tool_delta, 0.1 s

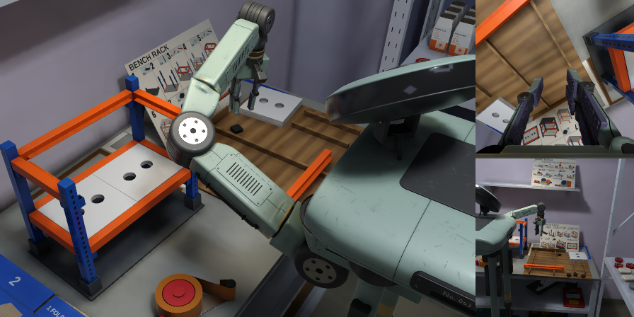R 30 764 1173, -11 99 1, -92 -10 -38, 36. Base. Camera 1043, 1 63 78, 100 -2 0

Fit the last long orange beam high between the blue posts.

R524458531495510531500 B500500500
